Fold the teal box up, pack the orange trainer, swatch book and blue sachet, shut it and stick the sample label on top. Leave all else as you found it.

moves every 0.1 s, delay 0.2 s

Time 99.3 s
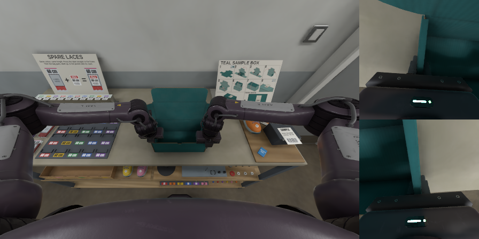C553 R536655322500600499600500502009e601562300 L468652334500596529600500502010e402558296 E500552

L501510501502500500510
L501511501503500500508
L501512501
L500513501503499501500
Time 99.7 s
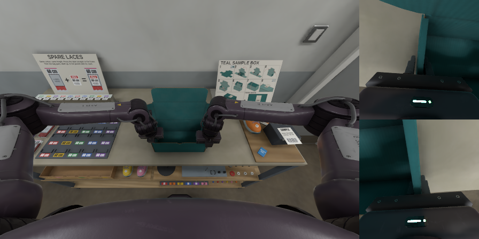C553 R536655322500600499600500502009e601562300 L468652334500596528600499502020e402558296 E500552

hold
hold
L501512502504499501497
L500507502
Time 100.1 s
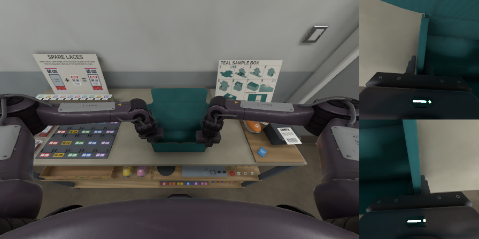C553 R536655323500600499600500502009e601562300 L468652334500596527600499502018e402559296 E500552

L501502502505499500497
L501500502
L501500502504500501497
L501500501
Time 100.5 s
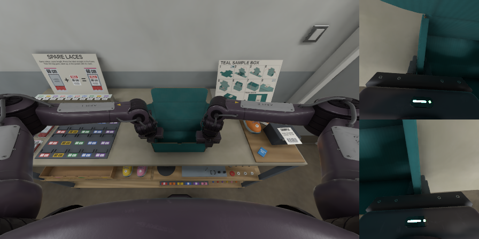C553 R536654322500600499600500502009e601561299 L468652334500596529600499503012e402558295 E500552

hold
hold
R505503497e500500500 L501498501e500496500
R505496497e500493500 L501491501e500490500
R505486497e499485500 L501482501e500483500
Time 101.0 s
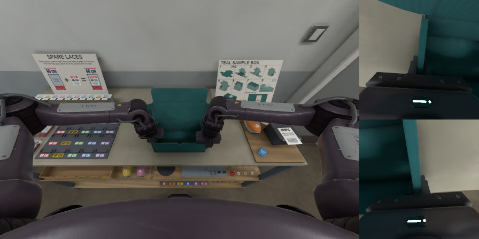C553 R536655322500600499600500502009e601561298 L468652333499596529600500502010e402558295 E500552

R504478496e498479501 L500475500502499500496e499478499
R503476496e497477502 L499474499e499477499
R503478496e497478502 L499477500502500499497e499478499
R503484497e496483502 L499483501e499483499
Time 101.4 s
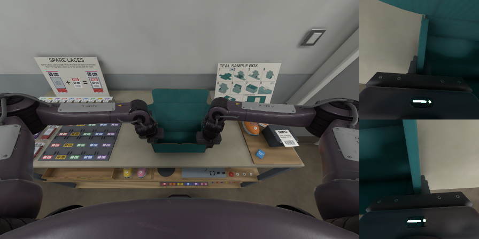C553 R536656321499600499600501502009e601561297 L468652333499596529600501502010e402557295 E500552

R503493498 L499491501
hold
hold
hold
